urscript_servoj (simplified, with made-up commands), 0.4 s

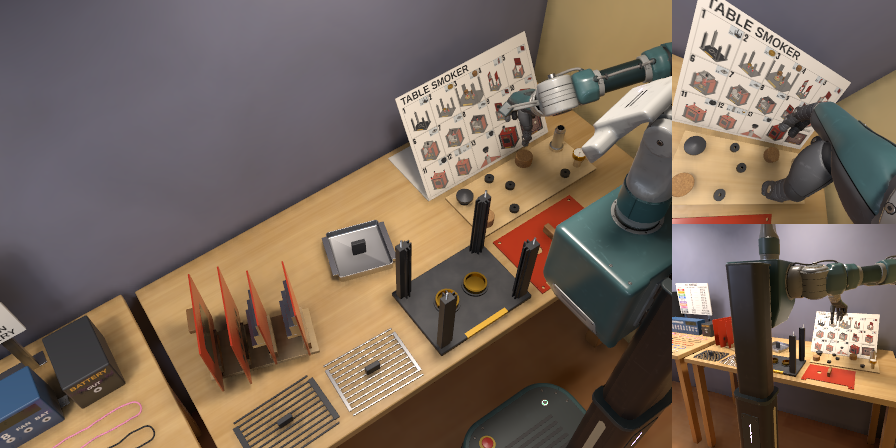R joints 103 60 -111 127 52 -78 93, 496 -195 265, 0 1 -100, 94 -33 0, 70, tips 15 4 125, 24 89 126, 6 90 125, -10 40 66, -22 39 59. Torso joints 790. Base. Camera -282 690 1477, 53 -26 -81, -54 -84 -9
servoj([1.8017, 1.0468, -1.9375, 2.2170, 0.9013, -1.3590, 1.6316])
rq_move(70)
set_thumb([0.015, 0.004, 0.125])
set_index([0.024, 0.089, 0.126])
set_middle([0.006, 0.090, 0.125])
set_ring([-0.010, 0.040, 0.066])
set_little([-0.022, 0.039, 0.059])
set_torso([0.790])
set_base([0.000, 0.000, 0.0000])

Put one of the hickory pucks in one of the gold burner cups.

servoj([1.7557, 1.0260, -1.9650, 2.0617, 0.8917, -1.4337, 1.8131])
set_thumb([0.015, 0.005, 0.125])
set_little([-0.021, 0.039, 0.059])
set_base([0.000, 0.000, 0.0002])
